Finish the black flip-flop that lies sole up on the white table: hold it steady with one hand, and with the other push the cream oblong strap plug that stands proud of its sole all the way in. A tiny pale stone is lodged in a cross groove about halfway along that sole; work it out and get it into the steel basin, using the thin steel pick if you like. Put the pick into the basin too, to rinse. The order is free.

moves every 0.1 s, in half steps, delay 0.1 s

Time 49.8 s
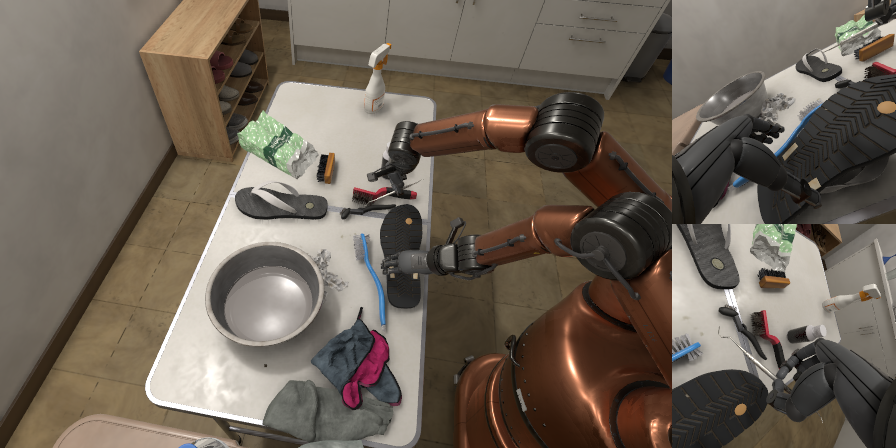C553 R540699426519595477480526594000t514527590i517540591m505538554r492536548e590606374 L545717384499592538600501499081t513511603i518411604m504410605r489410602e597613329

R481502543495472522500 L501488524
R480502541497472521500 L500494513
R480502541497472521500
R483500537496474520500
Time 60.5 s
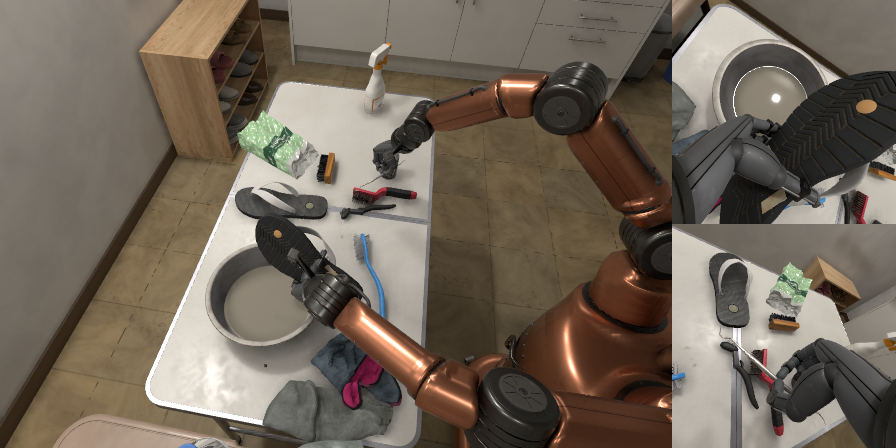C553 R532699440501597477444519580000t515527590i516539591m506538554r492536548e600606396 L490693365515537591556420523081t512510603i518410604m504415606r489417602e556642280

L533490517483518524500
L540494523483518524500
L546498526481518525500t499476503
L549500527481518525500
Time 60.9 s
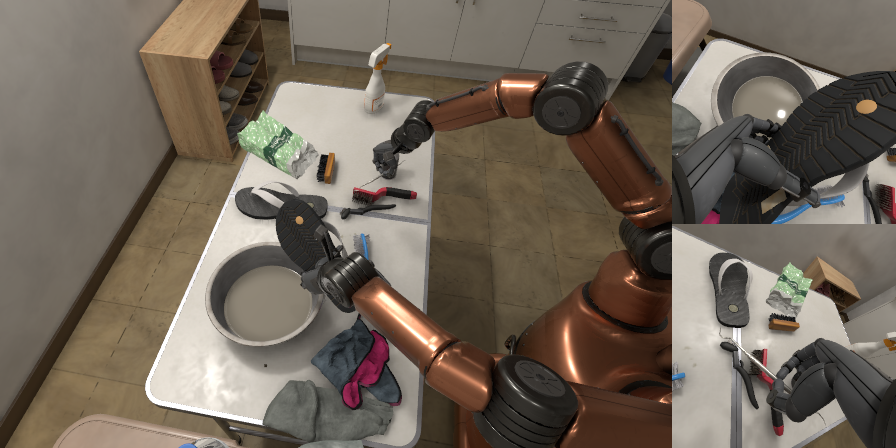C553 R532699440501597477444519580000t515527590i516539591m506538554r492536548e600606396 L497692369519555581574437525081t512510603i518410604m504415606r489417602e558634281

L550500525480518523500e517460521
L550502525480518523500e519462526
L551502526481518525500e523460529
L552500528481518525500e526458536
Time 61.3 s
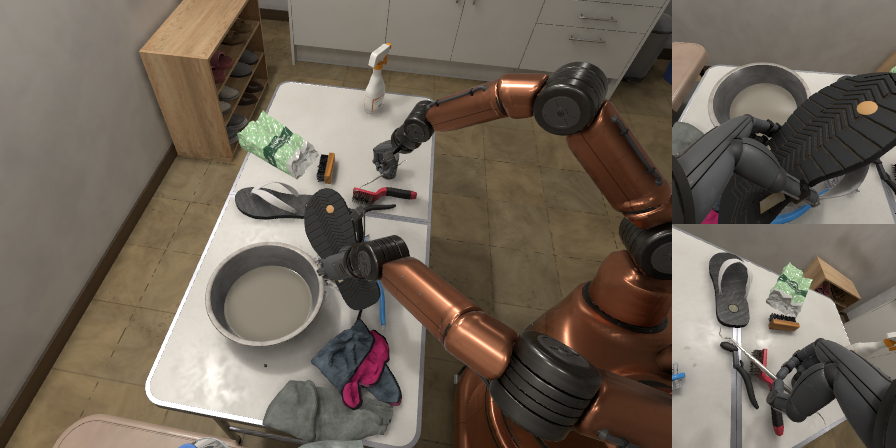C553 R532699440501597477444519580000t515527590i516539591m506538554r492536548e600606396 L507693374518570570587456521081t511509603i518410604m504415606r489417602e562625286

L552500528481518525500
L551502526480516523500
L553504526482516522500t501476504r500505501
L553510526484516521500
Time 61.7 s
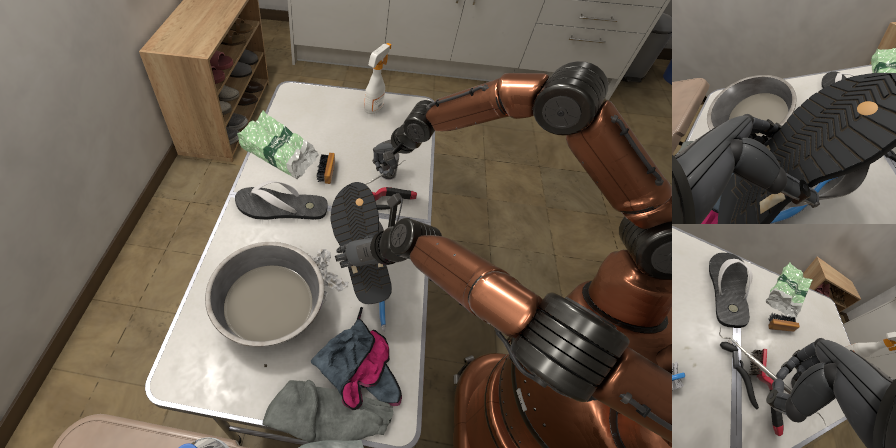C553 R532699441501597477444519580000t515527590i516539591m506538554r492536548e600606396 L518694380513582556596475514081t511509603i518411604m504415606r489417602e569616294

L555522526484516521500
L556536528486514518500
L557548530489510514500
L558560527490508512500
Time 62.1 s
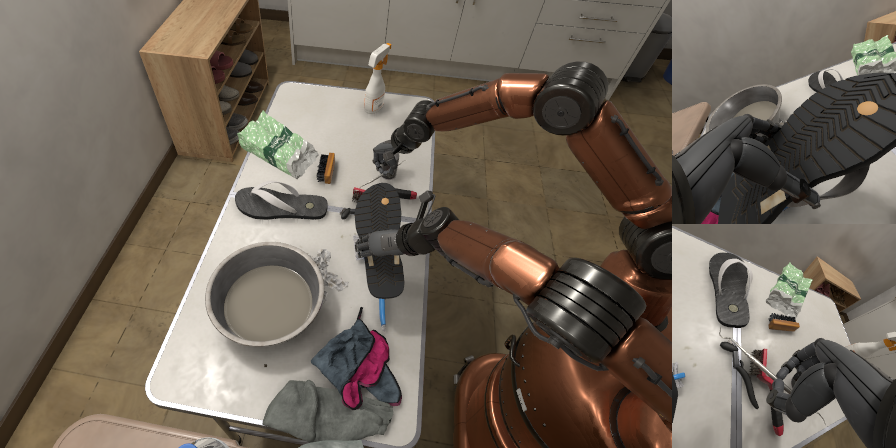C553 R532699441501597477444519580000t515527590i516539591m506538554r492536548e600606396 L529699385505589545600492504081t512510603i518411604m504415606r489418603e574613304

L555564526491506509500
L547566524495506507500
L538562519496504506500
L526554512497502504500
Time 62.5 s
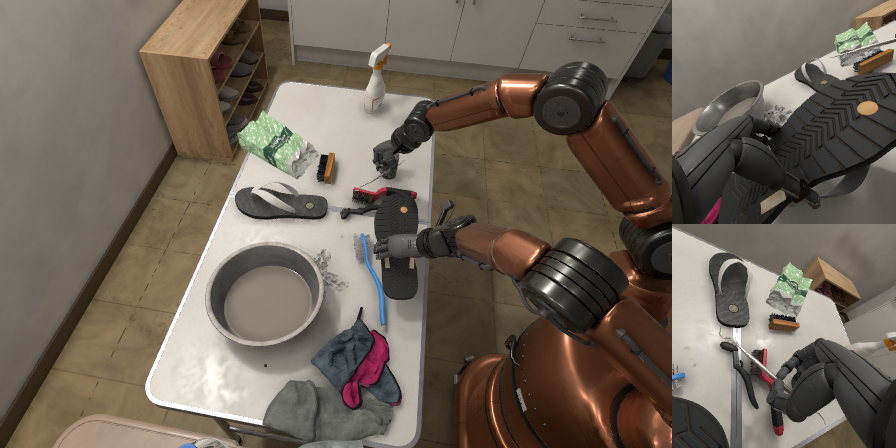C553 R532699441501597477444519580000t515527590i516539591m506538554r492536548e600606396 L540711390501592540600499500081t512510603i518411604m504415606r489418603e577619314

Rt498503499i501494495 L514546506499502503500
L505536502
L502526499
L499514498t502475504i499512503m500509500r500503500
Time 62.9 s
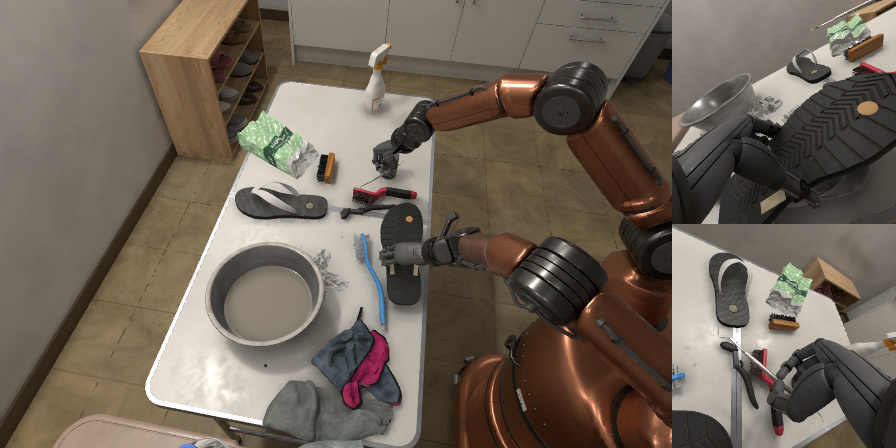C553 R532699441501597477444519580000t514527590i517539591m506538554r492536548e600606396 L545722393499592538600502497081t512510603i518411604m504415606r489418603e577626320

L499506498
hold
L500500500r500504501
hold
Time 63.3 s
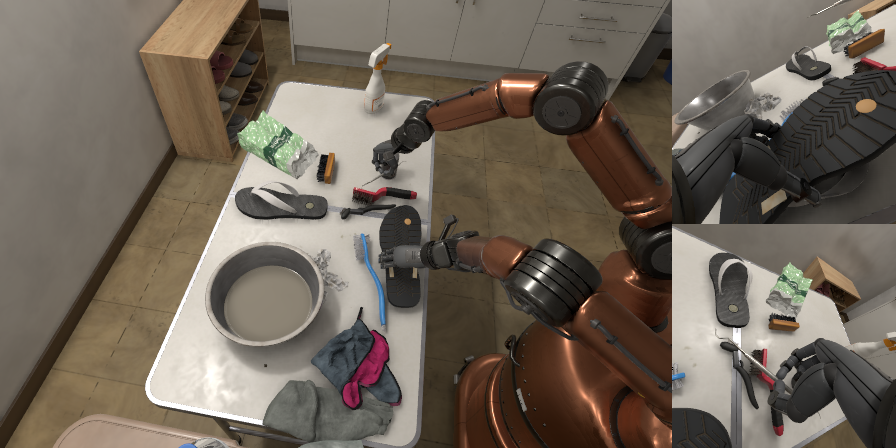C553 R532699441501597477444519580000t513527590i517539591m506538554r492536548e600606396 L544725392499592539600502497081t513510603i517411604m503415606r489418602e576628320

Rt501503499i501495496 Lt499476503
Lt499482503i500509502m500507500r501503500
L500500500t500494501i500503501m500502500r500501500
Lt500501499i500499499m500499500r500499500
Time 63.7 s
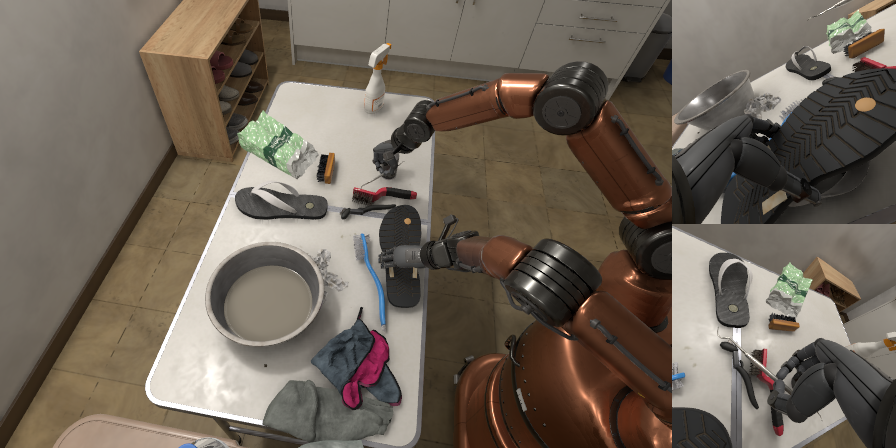C553 R532699441501597477444519580000t514527590i516540591m506538554r492536548e600606396 L544725392499592539600502497081t513510603i517411604m503415606r489418603e576628320

Lt500504498i500496498m500497500r500497500
Lt500506497i500494497m500494499
Lt499508495i500492495m500489495r500487496
Lt500505497i500495497
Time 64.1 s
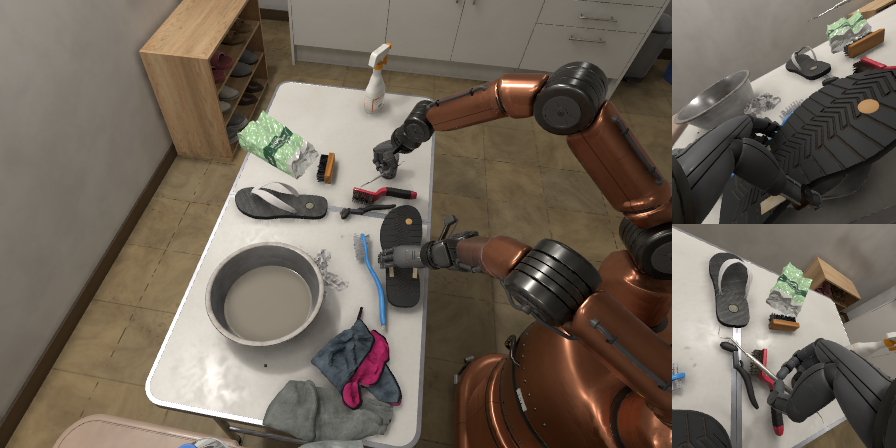C553 R532699441501597477444519580000t514527590i516539591m506538554r492536548e600606396 L544726392499592539600502497081t513512602i517409603m503413606r489416603e576628320

Lr500489496
R499498498 L502498499t502501500r500495497
R492498488501496502500 L501490497m500499499
R481500476500494504500 L500478496
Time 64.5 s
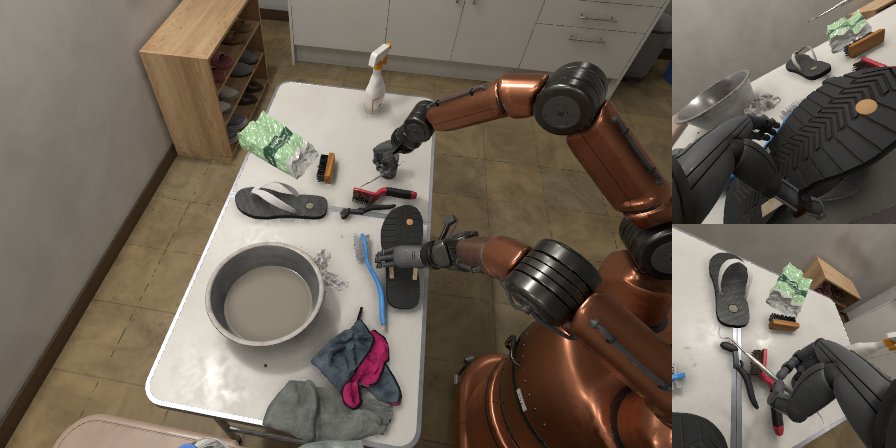C553 R532699441501597477444519580000t514527590i516540591m506538554r492536548e600606396 L544725392499592539600502497081t513519598i517403599m503403601r489403599e576628320

R465500455502488508500 L500462491498500501500t498500500
R451500440502484513500 L498450483t498503498i500494495m500493495r500493495
R443498428503480514500 L491446462496502506500t497510493i500487490m500490493r501487491
R437498422503478516500 L483452442495502512500t499511491m500490493e499454456
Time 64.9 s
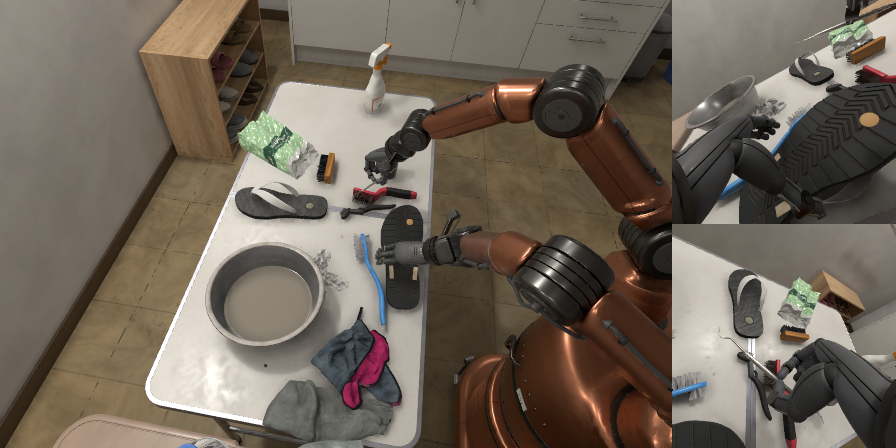C553 R525699432497597478436515576000t514527590i516539591m506538554r492536548e598606393 L544718390499593538600502498081t513519599i517402599m503402600r489401597e577622317

R436500420503478516500 L476460423493502517500t500509493m501492494r500493494e495458449
R436500420503480516500 L473466408490504520500t501504496
R435500421503482514500 L471468403490504520500t501502498
R435500421502484513500 L470466401490502520500t500501498m500499499
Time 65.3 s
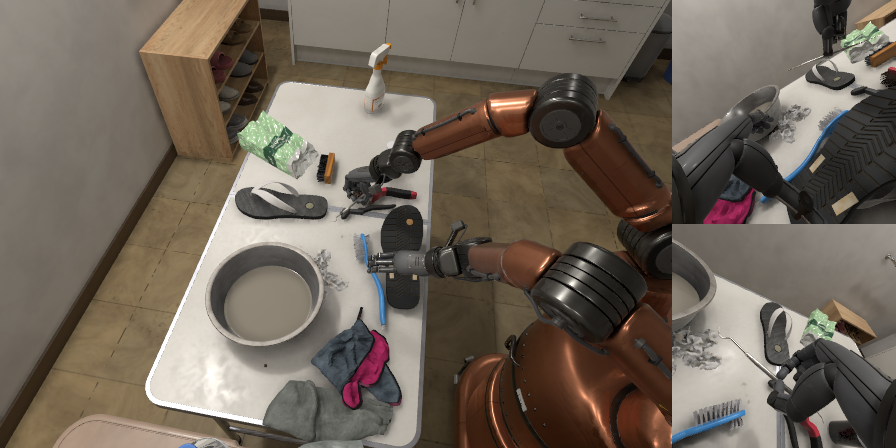C553 R511699415489597479424505565000t514527590i516539591m506538554r492536548e594607388 L539709375489594533599514495081t513530591i517390590m504391592r489390588e577612307

R435502421501486511500 L468468402490502520500
R436504420500488509500 L471468403491504522500
R436504420502490508500 L471468403489504523500
R437504422502490508500 L470468401488502521500
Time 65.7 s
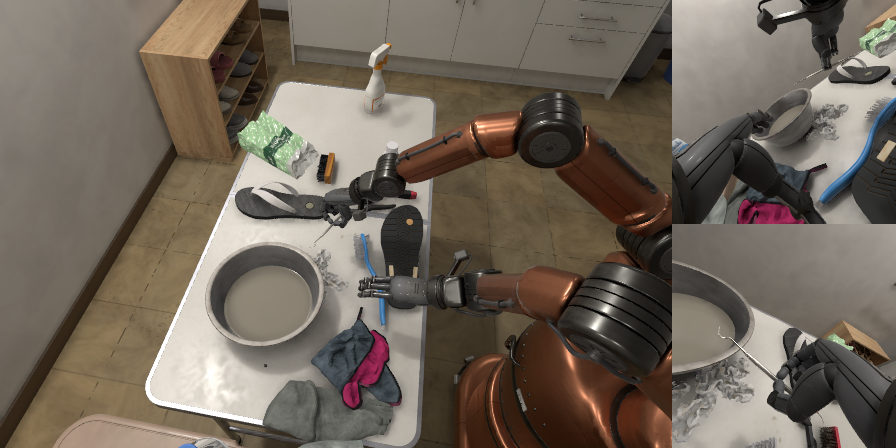C553 R497700397484596478417499556000t514527590i516539591m506538554r492536548e587612380 L532702353475593527595529491081t513531589i517390589m504390591r489389588e578604294

R435504422502490508500 L468468402490502520500
R435504422502492508500 L469468404490504520500
R436504420502492508500 L470468401490504520500
R436504420502490508500 L470470401490504520500
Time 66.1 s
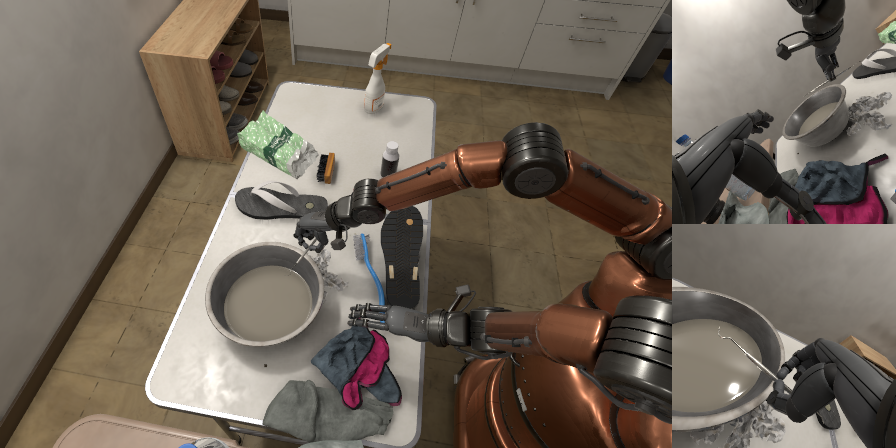C553 R483701380480595478414494550000t514527590i516539591m506538554r492536548e580620369 L525695332461590521589543486081t513531589i517390589m504390591r489389588e580599281

R439504425501490506500 L471470408490504520500
R446504431501492506500 L474472415492502520500
R461502448501494506500 L479478434494502514500
R475500468 L488486457495502509500
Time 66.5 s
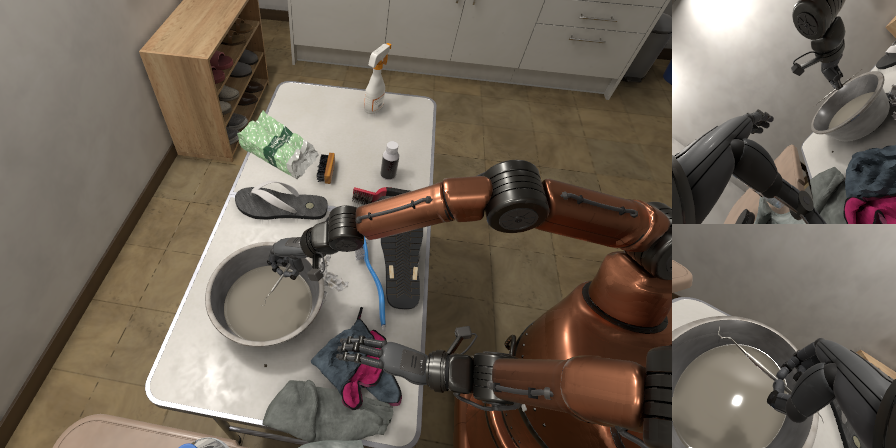C553 R470702364477595477411489545000t514527590i516539591m506538554r492536548e574632361 L518688312448584516581554480081t513531589i517390589m504390591r489389588e582596268

R487498486 L495492480498500505500
hold
L500500500
hold
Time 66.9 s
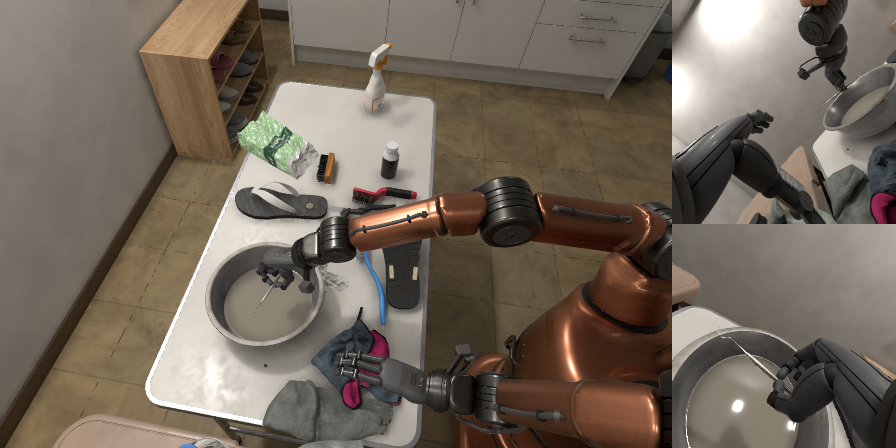C553 R467702359476594477411488543000t514527590i516539591m506538554r492536548e573636358 L516686306445582515579557478081t513531589i517390589m504390591r489389588e583595265

R501502502
R500510500
R500524500500498500500
R500540500
R498552501
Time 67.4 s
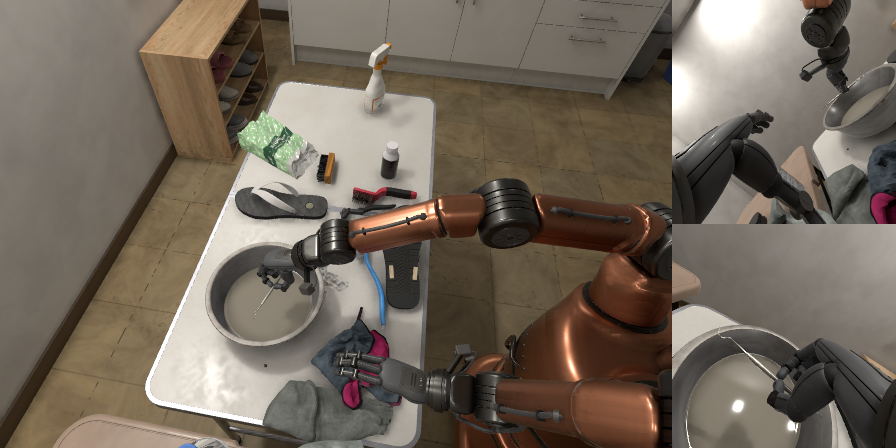C553 R467704359476594477411488543000t514527590i516539591m506538554r492536548e573638359 L516686306445582515579557478081t513531589i517390589m504390591r489389588e583595265

R497556499
R497556499
R498556501
R500556500
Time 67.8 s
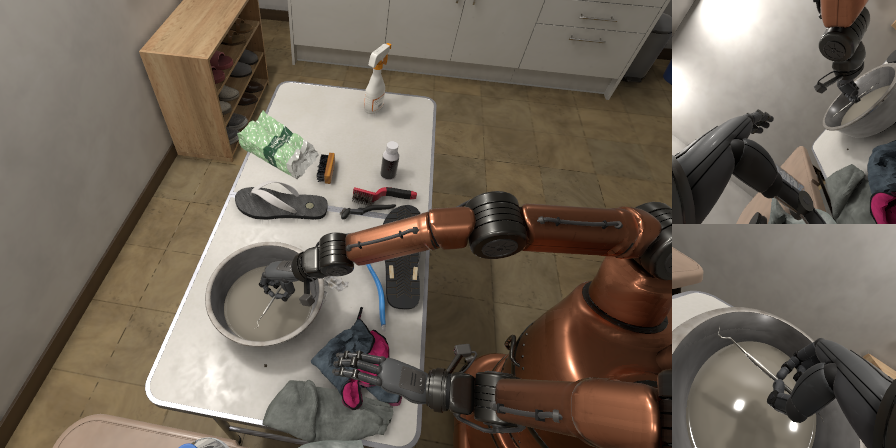C553 R466717359476594477410488543000t514527590i516539591m506538554r492536548e571647359 L516686306445582515579557478081t513531589i517390589m504390591r489389588e583595265

R500550500
R500538500
R499526498
R500516500t501502500i501496497
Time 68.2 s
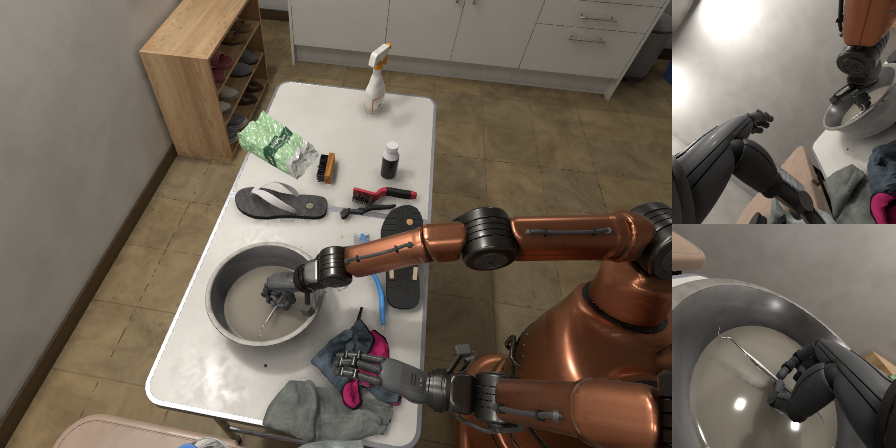C553 R466728360476594477411488543000t514527590i516539591m506538554r492536548e571657359 L516686306445582515579557478081t513531589i517390589m504390591r489389588e583595265

R500508500t500501500i500499499
Rt500499500i500501500
Rt500497500i500503501
Rt499494501i499505501
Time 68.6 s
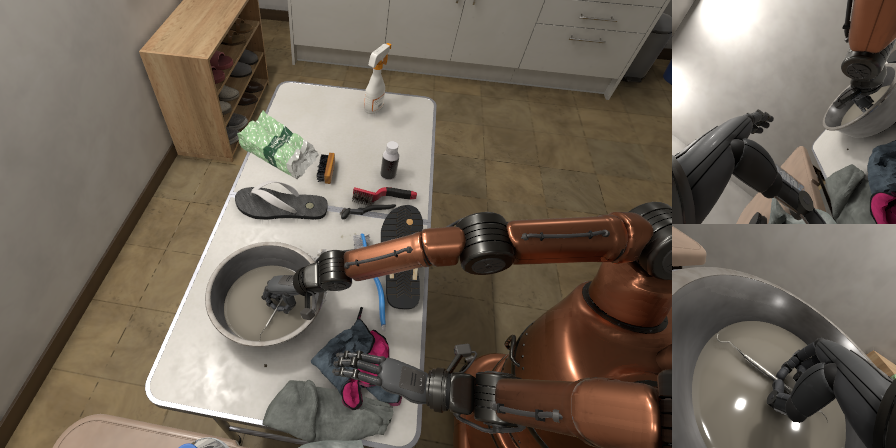C553 R466730359476594477411488543000t514527590i516540591m506538554r492536548e571660359 L516686306445582515579557478081t513531589i517390589m504390591r489389588e583595265

Rt500491500i498516501m500500502r500499503
Rt500496500i498514500m500500505r500498505
Rt501501500m500499503r500498505
Rt501504500m500500505r500499504
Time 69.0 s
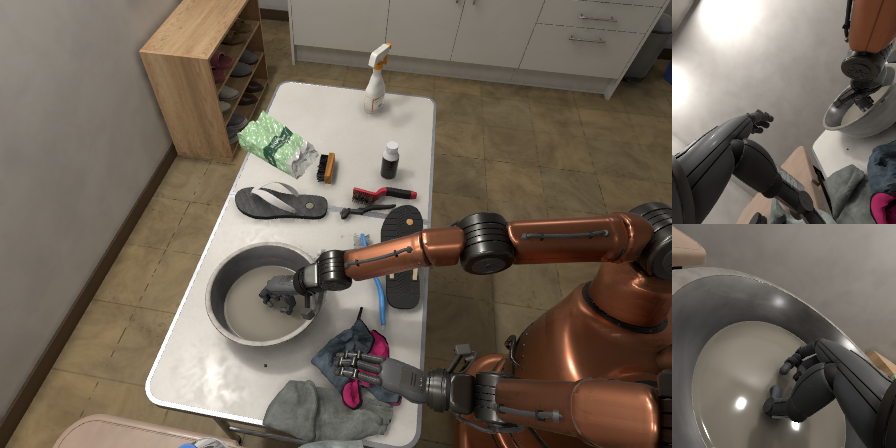C553 R466730359476594477411488543011t513520591i515549592m506538555r492535550e571660359 L516686306445582515579557478081t513531589i517390589m504390591r489389588e583595265

Rm500499504
Rm500500504r500500502
hold
hold
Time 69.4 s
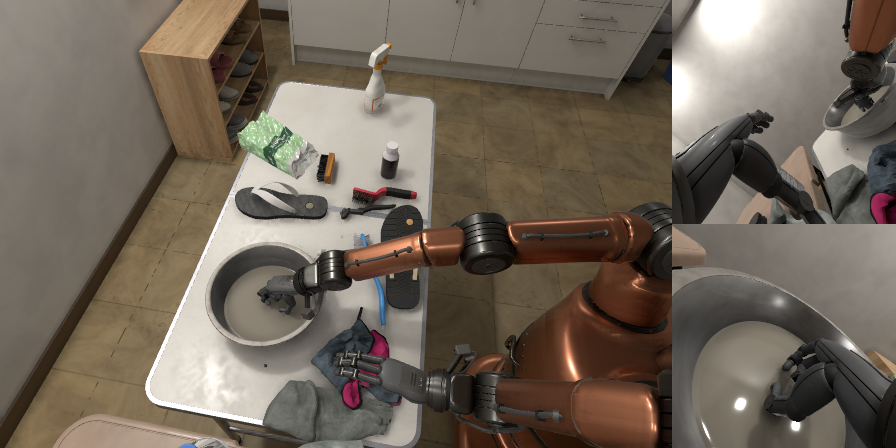C553 R466730359476594477411488543011t514522591i514556592m506537561r492534554e571660359 L516686306445582515579557478081t513531589i517390589m504390591r489389588e583595265

R503488501
R504474500
R505456502
R507442501
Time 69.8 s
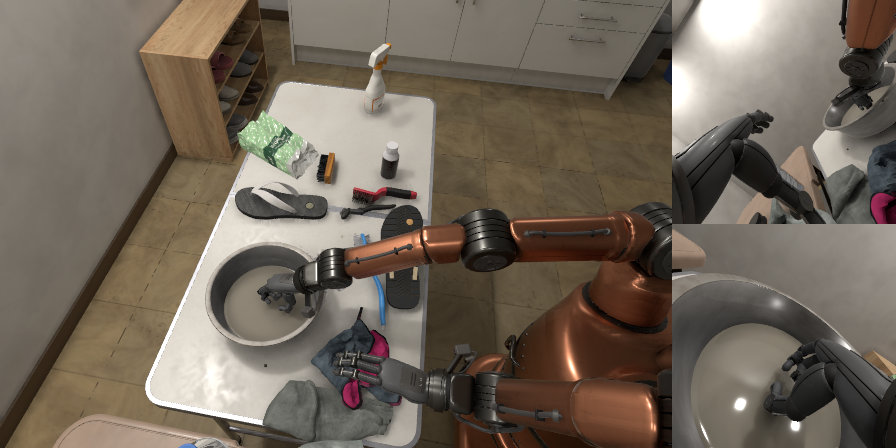C553 R466727359476594477411488543011t514523591i514556592m506537562r492534555e571656359 L516686306445582515579557478081t513531589i517390589m504390591r489389588e583595265

R511430499
R514426502t499494500i499506500
R525428506500502500500t498484503i498517504
R541436507500504500500t499482510i498523512
